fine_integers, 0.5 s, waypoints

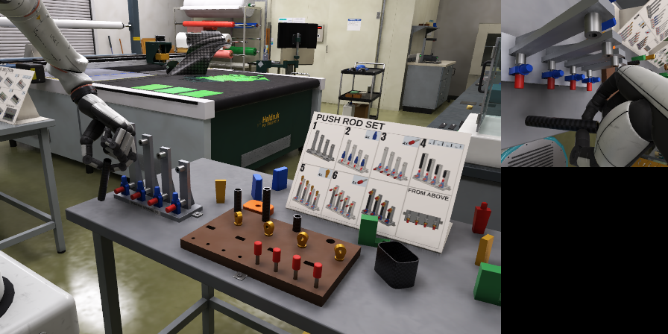R 529 290 109, -44 -19 -88, 70 -68 -20, 5, tips 25 47 154, 26 83 156, 9 64 89, -14 61 80, -31 59 72. Base. Camera -53 -539 462, 79 51 -33, 55 -83 2
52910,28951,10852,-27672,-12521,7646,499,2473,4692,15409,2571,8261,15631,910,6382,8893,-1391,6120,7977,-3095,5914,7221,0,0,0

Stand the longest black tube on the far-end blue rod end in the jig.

53355,29726,11852,-24663,-19099,7468,0,2523,5273,15207,2675,7675,15351,906,6388,8949,-1410,6147,7964,-3038,5916,7203,20,13,-4
